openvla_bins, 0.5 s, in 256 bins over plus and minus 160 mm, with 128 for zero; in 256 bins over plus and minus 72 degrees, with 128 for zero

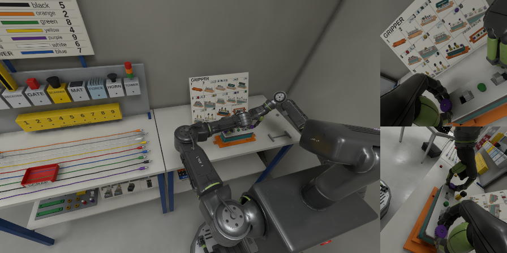R 374 -2 1028, -6 70 71, -98 9 -17, 19, tips 16 30 124, 24 64 125, 6 63 124, -10 41 57, -22 41 52. L 208 26 987, -7 68 73, 35 70 -62, 20, tips 15 -29 124, 24 -64 125, 6 -63 125, -9 -41 57, -21 -41 52. Base. Camera 815, 7 -69 -72

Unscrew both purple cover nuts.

128 128 128 130 114 114 63 128 116 131 129 134 129 128 133 129 129 127 129 128 127 129 128 129 128 130 114 113 62 127 138 131 129 122 129 128 121 130 128 129 128 128 128 128 128 128 128
